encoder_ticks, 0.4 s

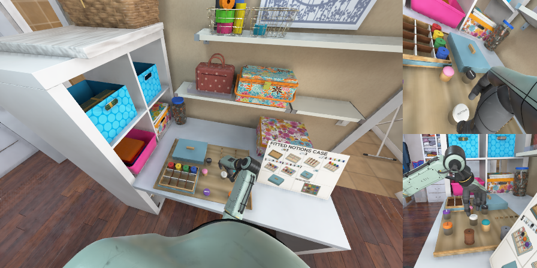R joints -4 9 105 32 -94 -54, 540 147 87, 0 0 -100, 41 91 0, 33, tips 19 20 149, 20 92 150, 8 52 89, -13 49 80. Torso joints 656. Base. Head 33 46. Camera 98 43 877, 59 37 -72, 54 -84 0
2007,2149,3240,2416,983,1429,33,19,20,149,20,92,150,8,52,89,-13,49,80,656,0,0,2048,2418,2570

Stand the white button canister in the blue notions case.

2004,2136,3203,2410,1027,1403,23,19,27,149,19,83,150,8,53,89,-13,49,79,656,0,0,2048,2418,2570
